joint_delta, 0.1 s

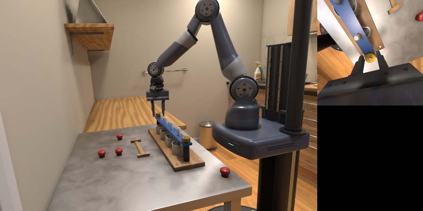R joints 31 29 100 0 51 70, 396 -206 102, 0 0 -100, 98 -20 0, 37. Torso joints 529. Base. Camera 644 725 342, -26 -95 -20, -96 27 -6

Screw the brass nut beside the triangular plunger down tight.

R502500501501499218500 B500500500
